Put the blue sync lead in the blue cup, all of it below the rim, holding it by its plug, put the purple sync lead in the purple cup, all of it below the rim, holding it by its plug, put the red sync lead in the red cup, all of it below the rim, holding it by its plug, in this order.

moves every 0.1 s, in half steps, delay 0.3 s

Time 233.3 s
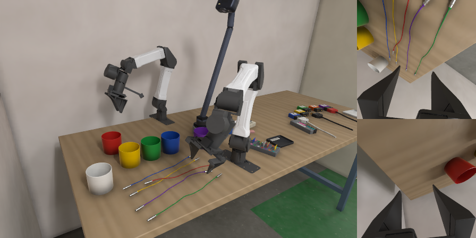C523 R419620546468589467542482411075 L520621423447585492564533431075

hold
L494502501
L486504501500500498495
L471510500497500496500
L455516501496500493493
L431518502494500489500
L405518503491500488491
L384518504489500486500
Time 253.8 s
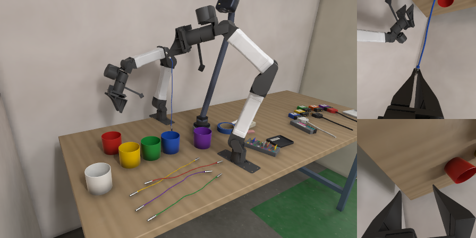C523 R419620546468589467542482411075 L488536499408528526473500404008

hold
hold
L498508502
L499526504500502502500
L498556511500504500500
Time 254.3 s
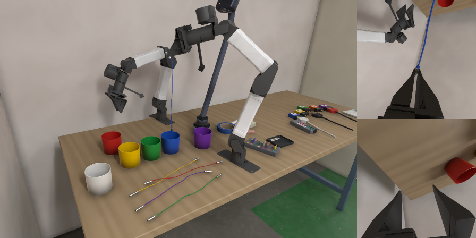C523 R419620546468589467542482411075 L488536499408528526473500404008

L499576515500506498500
L499590513497506496500
L502592510498506498500
L507584505500504498500
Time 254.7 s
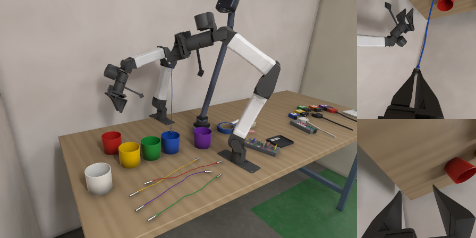C523 R419620546468589467542482411075 L487544500408529527472500404008

L518570496500502498500
L540544477499498496500
L564524454499494496500
L580516424499486496500
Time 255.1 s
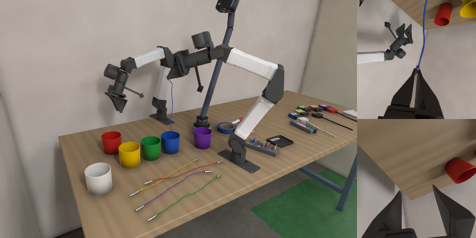C523 R419620546468589467542482411075 L488562501410533528470500405008

L583518399499476494500
L561520381498466492500
L527518374498458492500
L473518381499462494500
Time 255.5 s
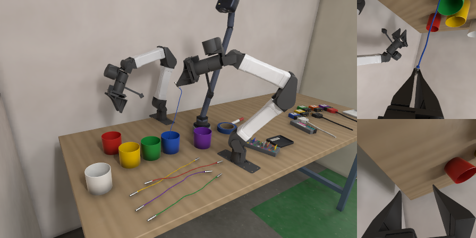C523 R419620546468589467542482411075 L500566490409535522477500403008

L429516396499470496500
L389522429501484496500
L373524469501496496500
L373516520500510498500
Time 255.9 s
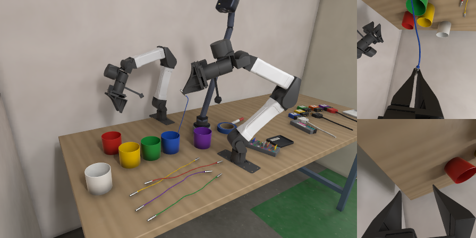C523 R419620546468589467542482411075 L501568467407538497503500400008

L380512560500518498500
L404504598500526500500
L429502621500528500500
L463504638500530500500
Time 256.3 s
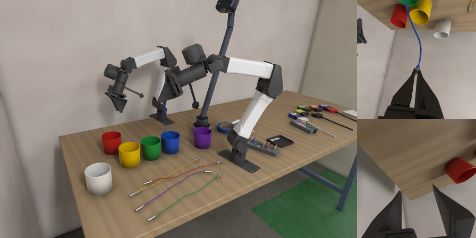C523 R419620546468589467542482411075 L478574463409542496504500400008

L489508645500530500500
L519514643502532498500
L544520634502530498500
L578526602499526496500
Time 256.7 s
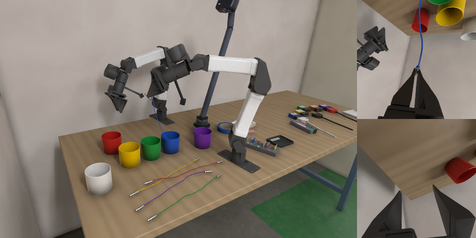C523 R419620546468589467542482411075 L467577487411544514484500401008

L612528567497522496500
L630524514499514496500
L626526468499504496500
L597532418499488494500
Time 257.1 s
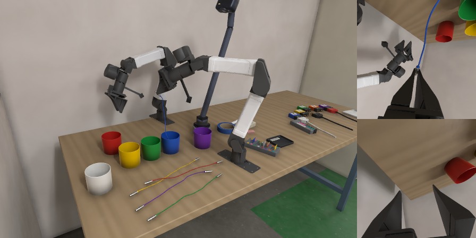C523 R419620546468589467542482411075 L475580509416546530466500406008

L560538383496472493500
L508538370498462490500
L462534377498462490500
L418530409498470492500
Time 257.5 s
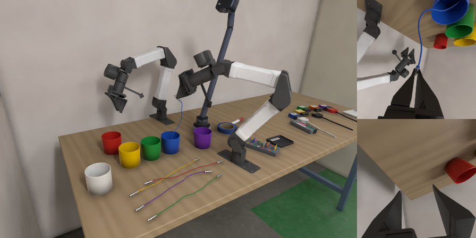C523 R419620546468589467542482411075 L499585502418548531465500406008

L389528449499482494500
L378522501499496496500
L381514547500510498500
L415512591500520498500
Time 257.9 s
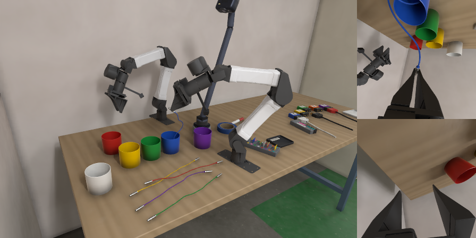C523 R419620546468589467542482411075 L490592481416553511488500401008

L450516623500526498500
L506524629499528496500
L551528616499528494500
L594530579499524494500
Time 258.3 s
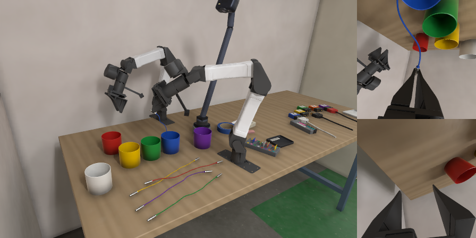C523 R419620546468589467542482411075 L471596492419556516480500402008

L622532536496518493500
L627526480496508491500
L605520433496494491500
L570528396498480490500
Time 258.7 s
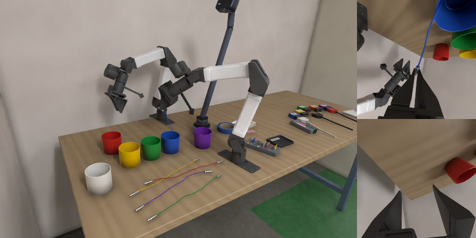C523 R419620546468589467542482411075 L482602512425559530463500407008

L528538378498468488500
L474544383497464486500
L428542411498470488500
L394538461498484488500
